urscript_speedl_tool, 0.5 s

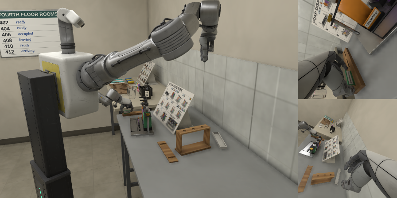R 257 152 1116, -1 100 0, 23 0 97, 32, tips 15 26 134, 26 74 135, 7 75 136, -11 44 71. L -199 664 1823, -9 87 48, -96 6 -27, 36, tips 13 -14 134, 16 -86 135, 7 -47 80, -11 -43 71. Base. Camera 1550, -1 30 96, 100 3 0

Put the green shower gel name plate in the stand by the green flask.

speedl(in_tool([0.000, 0.000, 0.000, 0.00, 0.00, 0.00]), a=5) # right
rq_move(176) # right
set_thumb([0.000, 0.000, 0.000]) # right
set_index([0.000, 0.000, 0.000]) # right
set_middle([0.000, 0.000, 0.000]) # right
set_ring([0.000, 0.000, 0.000]) # right
speedl(in_tool([0.000, 0.000, 0.000, 0.00, 0.00, 0.00]), a=5) # left
rq_move(189) # left
set_thumb([0.000, -0.010, 0.000]) # left
set_index([0.000, 0.018, 0.000]) # left
set_middle([0.000, 0.000, 0.000]) # left
set_ring([0.000, 0.000, 0.000]) # left
set_base([0.000, 0.000, 0.000])
